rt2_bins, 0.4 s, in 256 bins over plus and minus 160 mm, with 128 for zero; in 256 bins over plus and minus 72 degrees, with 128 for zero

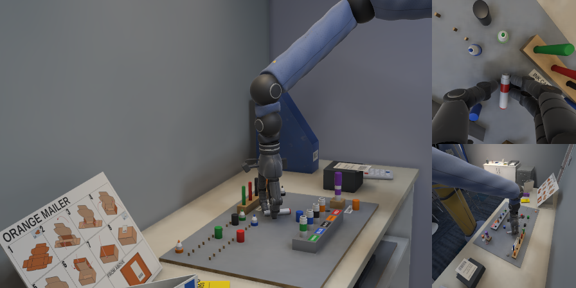R 721 -418 33, -3 -5 -100, 34 -94 4, 22, tips 0 -23 176, 15 22 178, -15 22 177. Base. Camera 586 1161 603, 18 -96 -23, -98 -18 -3

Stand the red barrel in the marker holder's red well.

0 128 128 128 128 128 128 255 128 133 126 128 124 127 128 125 127 128 128 128
